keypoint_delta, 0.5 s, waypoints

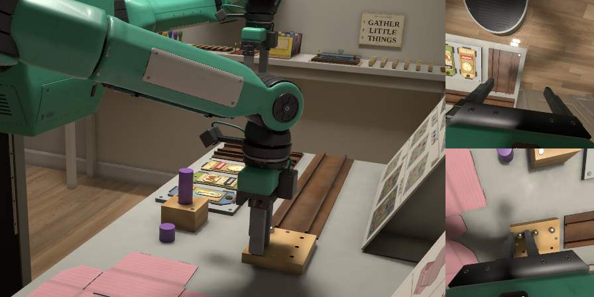R 71 367 754, 0 100 -1, 34 1 94, 23. L 89 227 1340, 0 100 0, 34 0 94, 110. Base. Camera 393, 1 29 96, 100 -5 0

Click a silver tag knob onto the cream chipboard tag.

R499496500510500521494500479 L500500501500500499500499499 B500500500
